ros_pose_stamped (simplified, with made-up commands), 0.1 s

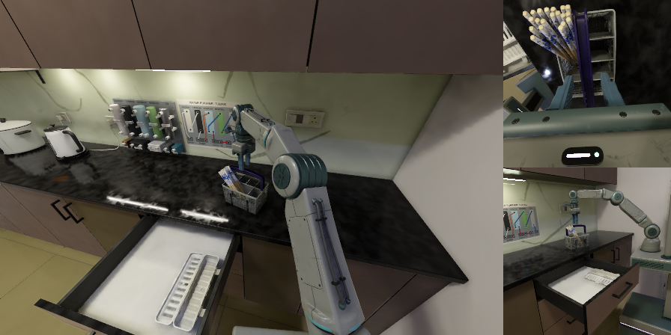R 643 229 1073, 1 1 -100, 89 -45 0, 40. Base. Camera 13 156 1469, 84 6 -54, 7 -100 0
pose: {position: {x: 0.6433, y: 0.2289, z: 1.0735}, orientation: {x: -0.852, y: -0.524, z: -0.006, w: 0.002}}
gripper: {position: 0.0401}
base: {forward: 0.0000, left: 0.0000, turn_left: 0.000}

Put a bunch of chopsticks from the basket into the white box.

pose: {position: {x: 0.6335, y: 0.2406, z: 1.0877}, orientation: {x: -0.867, y: -0.494, z: -0.052, w: -0.024}}
